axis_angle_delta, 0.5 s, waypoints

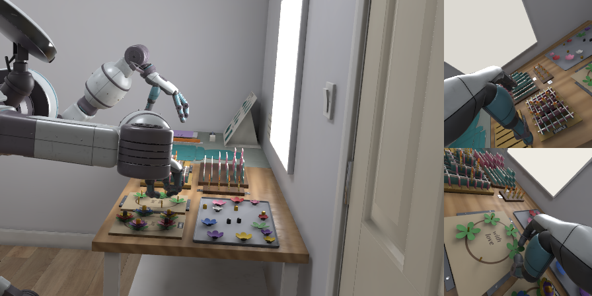R 559 201 42, 0 0 -100, 81 58 0, 12, tips 24 34 133, 26 78 135, 9 54 88. L 501 623 242, 0 0 -100, -100 0 0, 119, tips 21 14 152, 30 -130 154, 6 -130 154. Camera 742 -1548 538, -1 98 -18, 100 2 7

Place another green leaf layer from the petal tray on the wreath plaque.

right position: 0.1 0.0 -0.4; rotation: 0.22 0.85 0.47 0.2; gripper: 1.1; thumb: 0.0 0.0 -0.1; index: 0.0 -0.2 -0.1; middle: 0.0 0.0 0.1
left position: 0.0 0.0 0.0; rotation: 0.08 -0.15 -0.98 0.1
